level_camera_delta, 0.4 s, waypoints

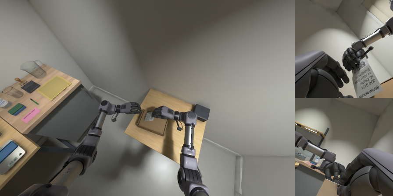R 50 675 243, -76 64 7, -60 -74 31, 0, tips 15 41 124, 21 52 124, 5 54 125, -11 53 121, -29 51 109. L -70 714 286, 82 57 0, -57 82 0, 24, tips 15 -27 124, 22 -66 125, 5 -66 125, -13 -67 122, -32 -68 109. Base. Head 12 60. Camera 875, 0 87 50, 100 0 0

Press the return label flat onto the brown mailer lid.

R512540492500504500500t501506499i500494497m500497498r500500500l500500500 L536514487t500500500i500500500m500500500r500500500l500500500 B500500500
